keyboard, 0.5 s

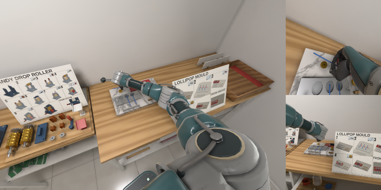R -156 641 588, 1 100 1, -3 -1 100, 0, tips 18 39 106, 19 53 108, 6 43 65, -10 40 59, -21 40 53. Base. Head -34 51. Camera 699, 0 78 63, 100 0 0

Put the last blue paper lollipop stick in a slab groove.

> d13 r11 s83 e37 middle 0 1 0 ring 0 1 -1
